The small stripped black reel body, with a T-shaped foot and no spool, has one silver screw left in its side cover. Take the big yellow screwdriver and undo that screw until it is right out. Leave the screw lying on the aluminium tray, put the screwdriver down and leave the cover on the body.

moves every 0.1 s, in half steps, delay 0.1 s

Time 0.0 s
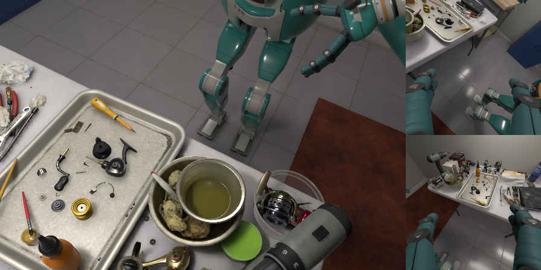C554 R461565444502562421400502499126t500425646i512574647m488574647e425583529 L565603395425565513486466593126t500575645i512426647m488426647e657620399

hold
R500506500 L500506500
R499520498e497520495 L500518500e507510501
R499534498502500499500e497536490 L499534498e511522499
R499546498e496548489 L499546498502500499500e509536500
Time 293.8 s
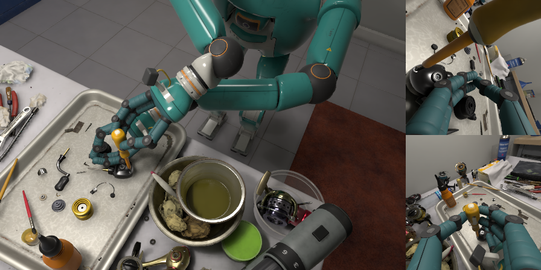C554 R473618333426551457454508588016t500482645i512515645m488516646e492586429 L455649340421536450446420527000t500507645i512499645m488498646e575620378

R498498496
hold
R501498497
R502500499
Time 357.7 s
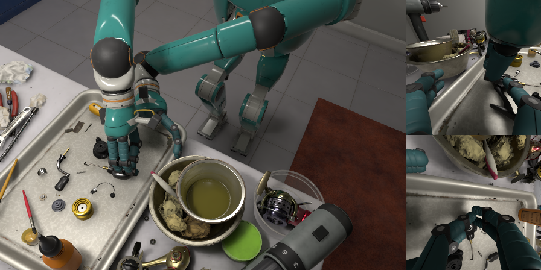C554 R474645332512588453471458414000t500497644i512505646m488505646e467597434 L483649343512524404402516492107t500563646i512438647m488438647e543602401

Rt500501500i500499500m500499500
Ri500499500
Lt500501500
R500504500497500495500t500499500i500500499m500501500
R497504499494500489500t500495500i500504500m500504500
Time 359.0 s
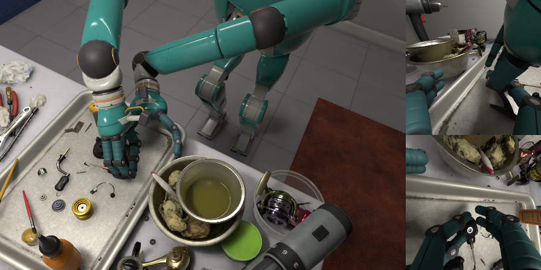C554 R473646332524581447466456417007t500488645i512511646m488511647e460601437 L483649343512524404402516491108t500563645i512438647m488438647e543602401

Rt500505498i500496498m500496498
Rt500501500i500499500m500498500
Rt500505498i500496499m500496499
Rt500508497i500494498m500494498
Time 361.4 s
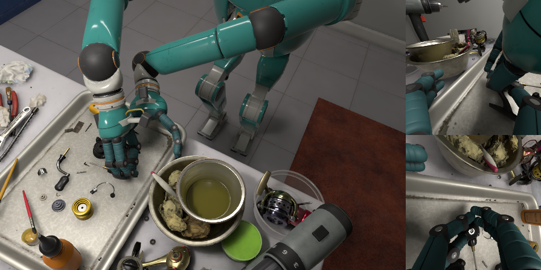C554 R473648332524581447466456417000t500495644i512502645m488507646e460602437 L483649343512524404402516491108t500563645i512438647m488438647e543602401

Rt500515491m500485492
hold
R498502501
R498498501
R498492501
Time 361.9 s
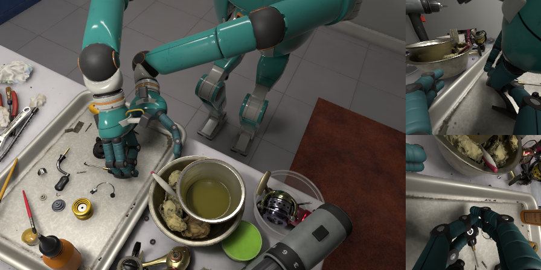C554 R473648332524581447466456417000t500500641i512502644m488504645e460602437 L483649343512524404402516492108t500564645i512438647m488438647e543602401

R496488502 Lt500499501
R498486501t500512492 Lt500498501
R498484501t500513491i500485492m500489494 Lt500498501
R500490500
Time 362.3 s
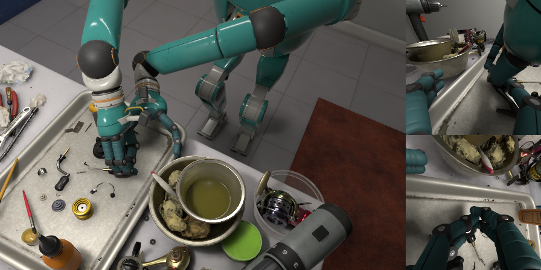C554 R473646332524581447466456417000t500502641i512502644m488499642e460601437 L483649343512524404402516492109t500564645i512438647m488438647e543602401

Rt500513492m500490495 Lt500498501
hold
Rt500509495i500489495m500494497
Rt500503498i500494498m500499500
R508500498t500497501i500499500m500504502 Lt500498500
R520496496t500493502i500501501m500506503
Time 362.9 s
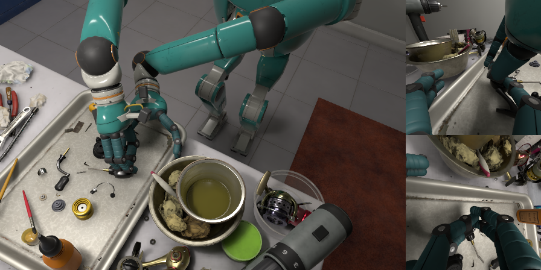C554 R473644332524581447466456417000t500501641i512502645m488499643e460600437 L483649343512524404402516492108t500564646i512438647m488438647e543602401

R529494495i500501501m500506502
R532494496t500494502m500506502
R524496498
R511498499t500494502i500501500m500507502
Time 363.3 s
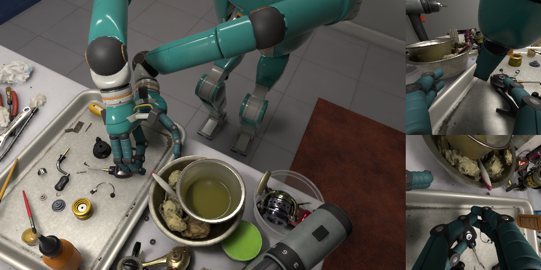C554 R478643331524581447466456417000t500499641i512503646m488500644e462599437 L483649343512524404402516492108t500564646i512438647m488438647e543602401

hold
Rt500494502m500507503
Ri500501501m500508503 Lt500498500
R499500498501500502500t500493502
R497498499502502508500i500502501
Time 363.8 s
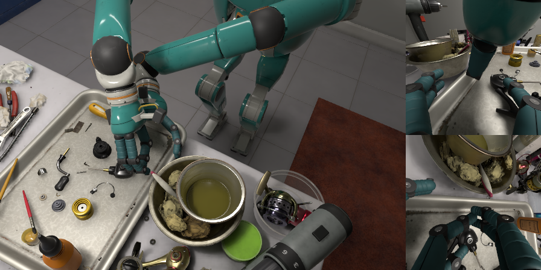C554 R480643331524582447466456417000t500498641i512503646m488501644e462599436 L483649343512524404402516492108t500564645i512438647m488438647e543602401

R496496500504504516500t500493502m500508503
R496494500505506522500e524470489
R496494500506506527500t500503499i500497499m500498499
R496492500506506528500t500494502i500501501m500500501
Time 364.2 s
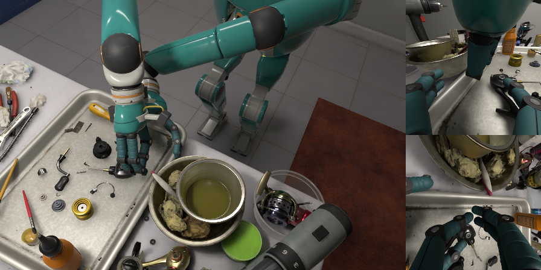C554 R479642331511585449469454417000t500492643i512505646m488508647e465595435 L483650343512524404402516492108t500564645i512438647m488438647e543602401

R493492499506506527500t500496503i500501501m500499501
R493494499506506527500t500497503i500501501m500499501
R493494499506506527500t500500501
R496494500508506527500t500503500
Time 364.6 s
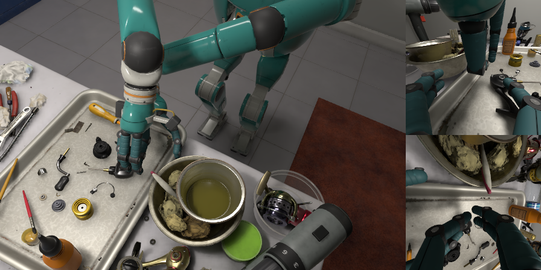C554 R477641331491588453475452416000t500489645i512505647m488507647e472590433 L483650343512524404402516492108t500564645i512438647m488438647e543602401

R496494500506506524500t500503500m500499500 Lt500497501
R497496499503504519500t500503500
R497498499502502512500t500503500i500499499m500499499
Rt500505497i500494497m500494497
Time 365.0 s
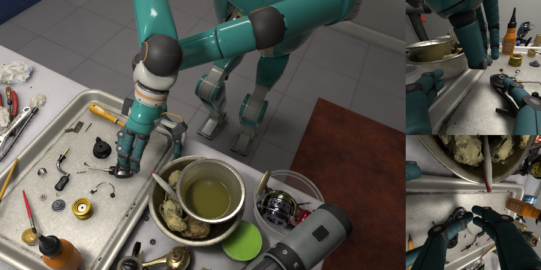C554 R475639332475587457480452415000t500492645i512505647m488506647e479589431 L483650343512524404402516492108t500563646i512438647m488438647e543602401

R500500500t500514493i500487494m500486494
Rt500521487i500481490m500481490
Rt500515491i500487493m500487493
Rt500509495i500493496m500493496
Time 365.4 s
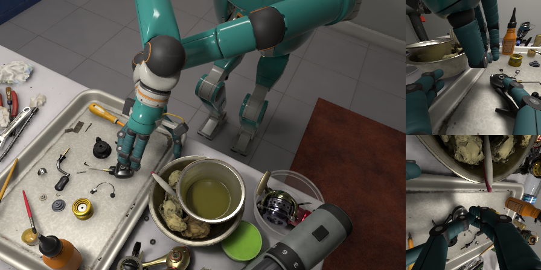C554 R475639332474587457480452415000t500496643i512500645m488500645e480589430 L483650343512524404402516492107t500563646i512438647m488438647e543602401

Rt500492504i500513505m500513505
Rt500461510i500543509m500543509 Lt500498501
Rt500437505i500565504m500565504
Rt500443499i500557497m500558497 Lt500499500
Rt500466494i500535493
